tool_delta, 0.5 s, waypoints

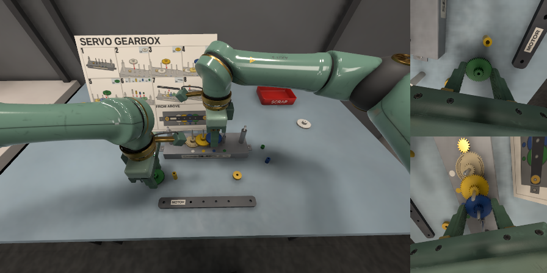R 26 352 309, 0 100 0, -2 0 100, 46. L -139 395 201, -1 100 0, 2 0 -100, 46. Base. Head -8 49. Camera 414, 0 75 66, 100 0 0

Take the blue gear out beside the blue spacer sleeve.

R500500500500500500490 L500500506500501500516 B500500500
